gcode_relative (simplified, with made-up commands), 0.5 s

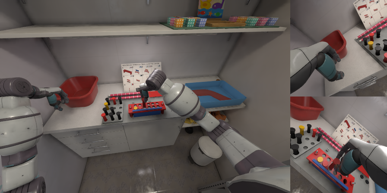R 632 -81 1061, -1 0 -100, 98 20 -1, 13, tips 23 39 153, 30 83 155, 6 62 153. L 616 459 1092, -1 0 -100, -100 1 1, 43, tips 21 -26 153, 30 -89 155, 6 -90 154. Base. Head -8 42. Camera 116 -12 1551, 74 -10 -67, -14 -99 0

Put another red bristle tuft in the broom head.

T1 G91 G1 X1.5 Y-9.4 Z-14.1 A4.0 B-0.5 C-0.1 S0.0
T1 M100 (thumb) -0.4 5.0 -1.9
T1 M100 (index) -0.3 -1.9 -1.1
T1 M100 (middle) -1.0 -0.6 -1.0
